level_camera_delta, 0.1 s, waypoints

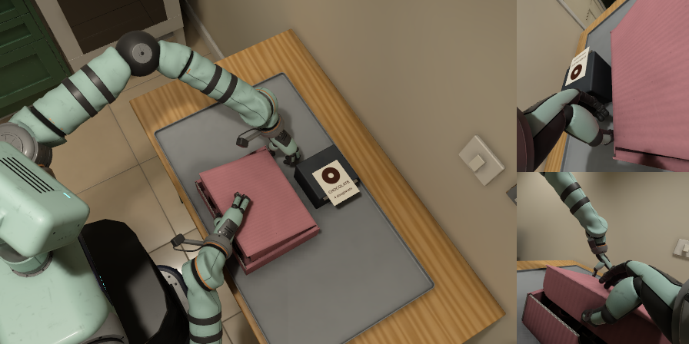R -54 1083 403, -7 74 67, 69 -45 56, 52, tips 14 5 104, 18 70 105, 3 70 105. L 72 1142 564, -13 99 9, -91 -16 39, 26, tips 12 -20 105, 17 -58 105, 4 -58 105. Base. Camera 1192, 1 91 41, 100 -1 0

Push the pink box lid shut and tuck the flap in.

R502502501500501501485t496507499m500499500 L501500500500500500501t502501500i500500500m500500500 B500500500
